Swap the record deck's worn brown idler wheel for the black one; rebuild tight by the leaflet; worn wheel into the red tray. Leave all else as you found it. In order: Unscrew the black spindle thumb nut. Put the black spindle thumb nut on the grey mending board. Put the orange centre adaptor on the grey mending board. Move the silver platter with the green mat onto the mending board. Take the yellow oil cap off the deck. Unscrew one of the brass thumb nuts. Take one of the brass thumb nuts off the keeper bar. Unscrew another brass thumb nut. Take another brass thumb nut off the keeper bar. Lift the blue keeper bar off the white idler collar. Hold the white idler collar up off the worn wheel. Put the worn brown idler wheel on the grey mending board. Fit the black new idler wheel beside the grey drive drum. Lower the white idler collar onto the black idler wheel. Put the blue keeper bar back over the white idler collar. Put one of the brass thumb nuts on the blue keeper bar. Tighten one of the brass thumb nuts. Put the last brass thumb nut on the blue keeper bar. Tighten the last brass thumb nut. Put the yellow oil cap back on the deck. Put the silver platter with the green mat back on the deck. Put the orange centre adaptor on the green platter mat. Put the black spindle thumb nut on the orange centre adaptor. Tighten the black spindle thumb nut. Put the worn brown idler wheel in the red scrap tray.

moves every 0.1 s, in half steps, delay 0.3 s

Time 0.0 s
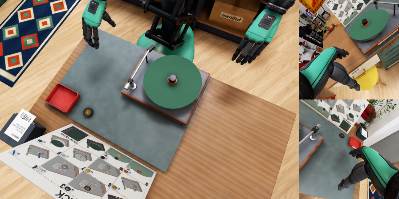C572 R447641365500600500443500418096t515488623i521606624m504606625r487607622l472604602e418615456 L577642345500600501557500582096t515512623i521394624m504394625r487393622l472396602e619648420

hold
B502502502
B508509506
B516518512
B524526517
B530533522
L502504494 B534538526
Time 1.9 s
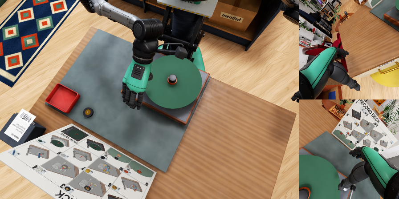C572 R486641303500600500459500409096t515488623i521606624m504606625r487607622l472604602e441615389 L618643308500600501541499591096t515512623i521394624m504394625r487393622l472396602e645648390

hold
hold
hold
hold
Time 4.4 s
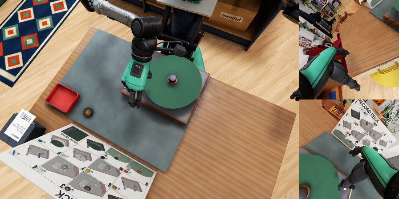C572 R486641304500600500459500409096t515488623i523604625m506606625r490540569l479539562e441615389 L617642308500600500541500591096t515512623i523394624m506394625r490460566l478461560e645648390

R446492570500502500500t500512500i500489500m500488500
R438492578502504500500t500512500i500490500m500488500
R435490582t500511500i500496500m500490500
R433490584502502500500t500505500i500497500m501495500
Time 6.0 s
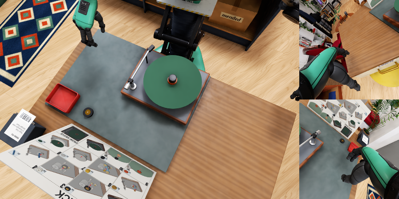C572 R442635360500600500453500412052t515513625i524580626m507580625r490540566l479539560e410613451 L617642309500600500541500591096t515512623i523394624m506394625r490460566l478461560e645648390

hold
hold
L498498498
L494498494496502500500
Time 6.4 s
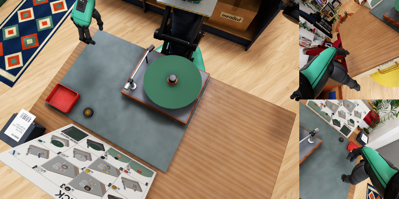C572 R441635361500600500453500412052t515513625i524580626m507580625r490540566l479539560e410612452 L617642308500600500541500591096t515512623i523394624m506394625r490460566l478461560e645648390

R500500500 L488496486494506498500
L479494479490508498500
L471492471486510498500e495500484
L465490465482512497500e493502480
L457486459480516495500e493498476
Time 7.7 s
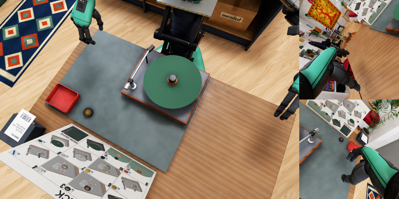C572 R441635361500600500453500412052t515513625i524580626m507580625r490540566l479539560e410613452 L593634287503592462566527570096t515512623i523394624m506394625r490460566l478461560e643644377

L397448469446532488500e491480466
L393448479444534488500
L394446489442534488500
L394448499442534488500e493474472
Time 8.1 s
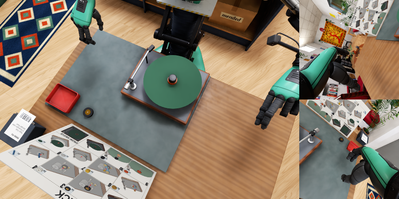C572 R441635361500600500453500412052t515513625i524580626m507580625r490540566l479539560e410613452 L576625278499578438579539548096t515512623i523394624m506394625r490460566l478461560e642641371

L398452511440534488500e497466476
L403456523438536488500e499464480
L409462535436536488500e501464484
L417464543434536488500e502462486
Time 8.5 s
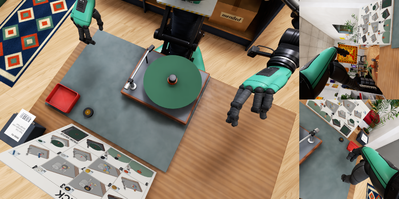C572 R441635361500600500453500412052t515513625i524580626m507580625r490540566l479539560e410612452 L551612274486544411591542506096t515512623i523394624m506394625r490460566l478461560e640634363

L426468552430534486500e502462488
L434462562421532484500
L436456576407530483500
L437448588393528481500
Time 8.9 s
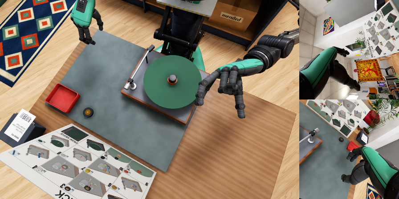C572 R441635361500600500453500412052t515513625i524580626m507580625r490540566l479539560e410613452 L534604280468509406591530472096t515512623i523394624m506394625r490460566l478461560e640629361

L433448602381526478500
L434452612373522478500e475480469
L434466620369522480500e473476467
L438484624371522482500e471474467
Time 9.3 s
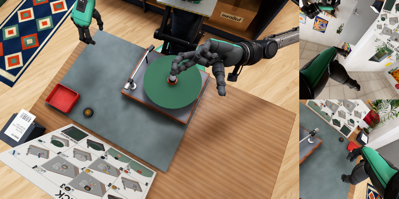C572 R441635361500600500453500412052t515513625i524580626m507580625r490540566l479539560e410613452 L520593296448458425584492446096t515512623i523394624m506394625r490460566l478461560e639624358

L444504622373522482500e469472467
L450526614375524482500e471468469
L459544601377526482500e469464471
L469560585379526482500e473460477
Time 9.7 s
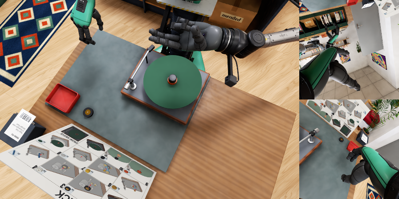C572 R441635361500600500453500412052t515513625i524580626m507580625r490540566l479539560e410612452 L504585326433426501571435474096t515512623i523394624m506394625r490460566l478461560e632618350

L478574567383526480500e475456481
L487580546389528478500e475454483
L495582524395528475500e476456485
L504580502399526475500e478452491
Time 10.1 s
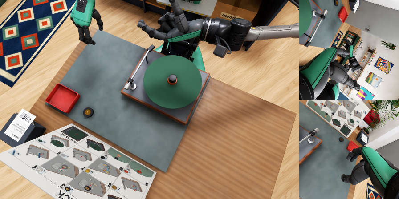C572 R441635361500600500453500412052t515513625i524580626m507580625r490540566l479539560e410612452 L497597348433465565563427526096t515512623i523394624m506394625r490460566l478461560e626610345

L511574484405526473500e482448495
L517564469411524473500e484452497
L521554457417522471500e484456499
L524542449423520470500e488456502
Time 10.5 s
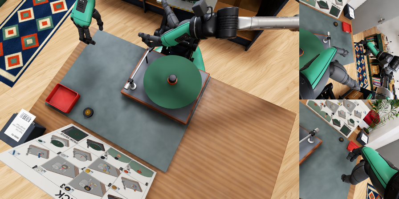C572 R441635361500600500453500412052t515513625i524580626m507580625r490540566l479539560e410612452 L497614353446524580562447558096t515512623i523394624m506394625r490460566l478461560e623604343

L526530443429516472500e490460504
L528522443437514474500e492464506
L528510445445512476500e490468506
L526504447451510476500e492470506
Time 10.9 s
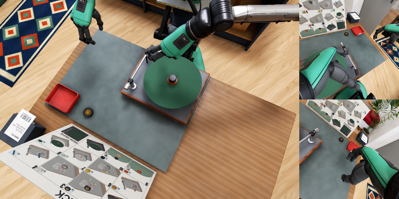C572 R441635361500600500453500412052t515513625i524580626m507580625r490540566l479539560e410613452 L503629342471580553566477571096t515512623i523394624m506394625r490460566l478461560e619593343

L523498453457508479500e494474506
L519494459465506483500e496478506
L517496469474504485500e496480506
L513494476480504489500
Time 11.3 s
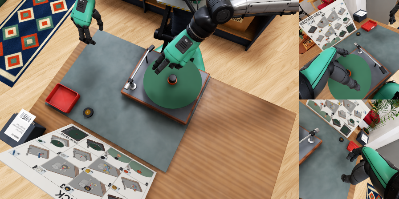C572 R441635361500600500453500412052t515513625i524580626m507580625r490540566l479539560e410613452 L509632330487596523570492571096t515512623i523394624m506394625r490460566l478461560e618588344

L509494484486502492500
hold
L502500500498500498500
hold
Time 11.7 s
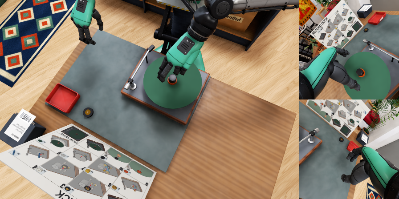C572 R441635361500600500453500412052t515513625i524580626m507580625r490540566l479539560e410613452 L513631322498600503572499569096t515512623i523394624m506394625r490460566l478461560e617584345

hold
L500518502t500498501i500505501m500502500
L500540502500502500500t500493501i500511501m500508500
L500560502t500489501i500514501m500512500
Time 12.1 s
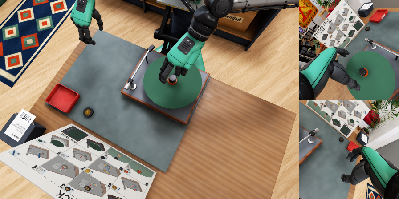C572 R441635361500600500453500412052t515513625i524580626m507580625r490540566l479539560e410613452 L513631321500600500572500569096t515512623i523394624m506394625r490460566l478461560e617583345

L500566504t500488501i501512500m500512500
L500562506498502502500t500488500i501511500m500512500
L500550504t500488500i500511500m500512500e500512496
L500540502t500488500i500510500m500512500
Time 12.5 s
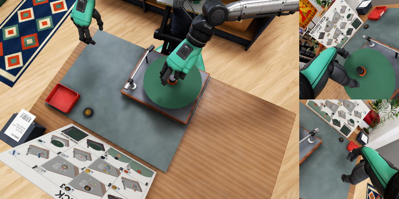C572 R441635361500600500453500412052t515513625i524580626m507580625r490540566l479539560e410613452 L513642322500600500573500568079t515501624i523410626m506406625r490460566l478461560e617587343

L500532500500500500500t500490500i500505500m500505500
L500530500t500497500i500503500m500505500
L500526500t500497500m500504500
L500516502t500497500i500504500m500503500l501500499
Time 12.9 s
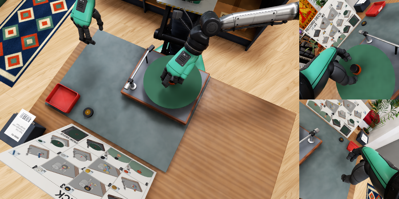C572 R441635361500600500453500412052t515513625i524580626m507580625r490540566l479539560e410612452 L513651322500600500574501568052t515487625i524422626m506419625r490460566l478461560e617590342

Lt501483497i499509498m500508498r500499498l501499498
Lt500497500i500501500m500502500r500499500l500500499
Lt499503500i500496500m500499500r500500501
Lt499509501l500500501
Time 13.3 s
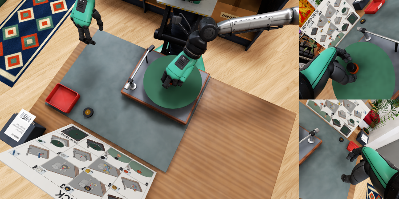C572 R441635361500600500453500412052t515513625i524580626m507580625r490540566l479539560e410612452 L513655322499600500574501568040t516480624i524426625m506424625r490460565l479461559e617591342

Lt500505500
L500498498t500502500
L502498498
hold
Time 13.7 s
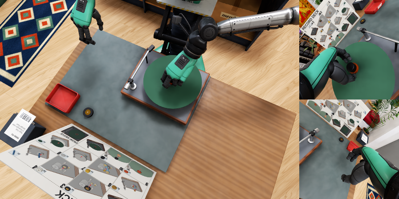C572 R441635361500600500453500412052t515513625i524580626m507580625r490540566l479539560e410612452 L513655322499600500574501568046t515484624i524423625m506423625r490460566l478461560e617591342

hold
L500500500
hold
Lt500495500i500504500m500504500
hold
Lt500495500i500505500m500504500
Lt500496500i500504500m500504500
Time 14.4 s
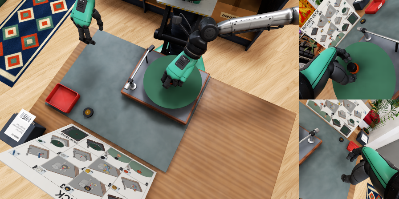C572 R441635361500600500453500412052t515513625i524580626m507580625r490540566l479539560e410612452 L514654322499600500574501568046t515484624i524423625m506423625r490460566l478461560e617591342

Lt500496500i500504500m500504500
Lt500496500i500504500m500504500
Lt500496500i500504500m500504500
Lt500496500i500504500m500504500
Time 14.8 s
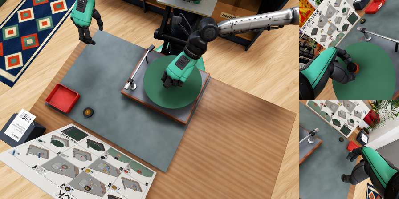C572 R441635361500600500453500412052t515513625i524580626m507580625r490540566l479539560e410612452 L514654322499600500574501568034t515478624i524429625m506429625r490460566l478461560e617591342

Lt500501500i500504500m500504500
Li500499500m500504500
Li500499500m500504500
Lt500492499i500504499m500502499r500500499
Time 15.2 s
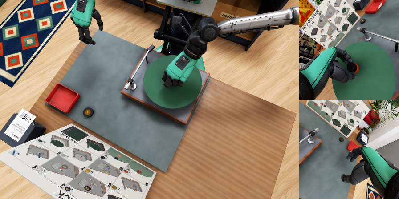C572 R441635361500600500453500412052t515513625i524580626m507580625r490540566l479539560e410612452 L514654322500600500574501568027t515475625i524433625m506434625r490460566l478461560e617591342

Lt501482496i499509498m500506497r500500497l501500497
Lt501484496
L500498500502476500500t502483495i499509498m500507497r500500497
L498498500502436498500t502481494i499510497m500508496r500500497l501500497
L496498502502402498500t503479494i498511497m499509496e419466477
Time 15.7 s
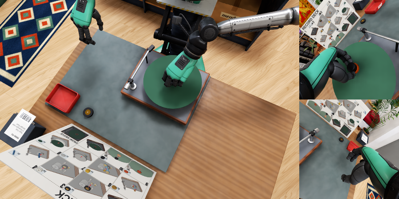C572 R441635361500600500453500412052t515513625i524580626m507580625r490540566l479539560e410612452 L514655322500600500574501568024t515474624i524434625m506436625r490460564l479461558e617591342

L496498502502388500500t504476492i498512496m499510496r500500497
L496498502502384500500t505473491i498513496m499511496r500500497l500500498e387468482
L496498500500384500500t506471489i498514495m500512495l500500498
L496498500500382498500r500499497l500499498
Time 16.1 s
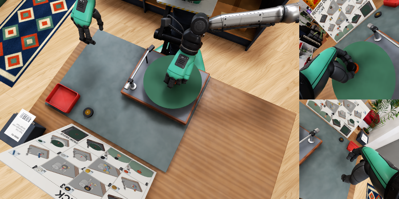C572 R441635361500600500453500412052t515513625i524580626m507580625r490540566l479539560e410612452 L514655322500600501533499594022t513473624i524435625m506437624r490460561l479461555e604586338

L496498500502382498500t508471489e396488501
L494498500504384500500l500499499e402474515
L494498500502384500500e409468525
L494498500502382500500r500499499l500499499e429484520
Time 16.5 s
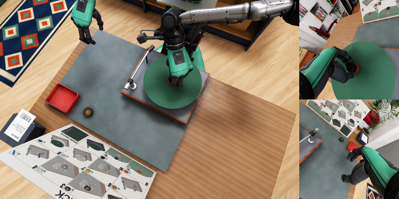C572 R441635361500600500453500412052t515513625i524580626m507580625r490540566l479539560e410613452 L514655322499600500463500593021t512473624i524436624m506437624r490460558l479460553e587584336

L496498498502382502500
L496498496502384502500
L498498496502384502500i497516495r499498499e484526495
L498498496502382502500
